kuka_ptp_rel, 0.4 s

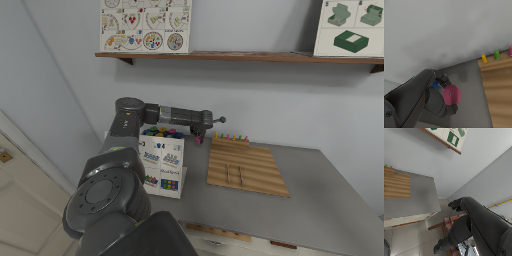R joints 126 50 -63 104 96 -115 55, 352 -234 587, 0 0 -100, 100 0 0, 96, tips 15 -12 123, 21 106 124, 4 106 125, -13 107 122, -28 104 102. L joints 93 71 -108 99 51 -81 102, 460 495 163, 0 0 -100, -40 -92 0, 48, tips 15 -14 125, 23 -77 125, 6 -77 125, -10 -43 56, -22 -42 51. Torso joints 394. Base. Head 50 35. Camera 48 68 663, 52 63 -58, 77 -64 0

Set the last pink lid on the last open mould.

R: PTP_REL {A1 -0.06, A2 0.06, A3 -0.02, A4 -0.05, A5 -0.05, A6 0.05, A7 -0.12}
L: PTP_REL {A1 -0.65, A2 8.22, A3 1.84, A4 -3.02, A5 0.16, A6 1.10, A7 -3.85}
L: GRIP(32.5)
